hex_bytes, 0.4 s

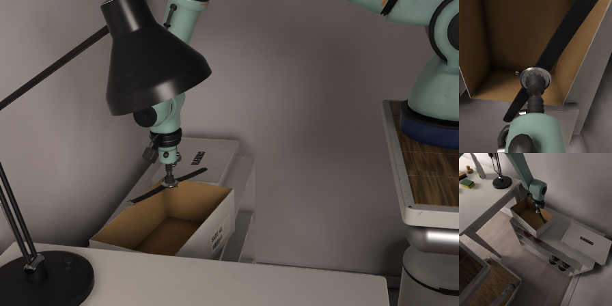R -148 546 1086, 0 100 0, -100 0 3, 0. Camera 703, -1 40 92, 100 2 0

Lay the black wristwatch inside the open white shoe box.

A827F78058077ED47DFFF
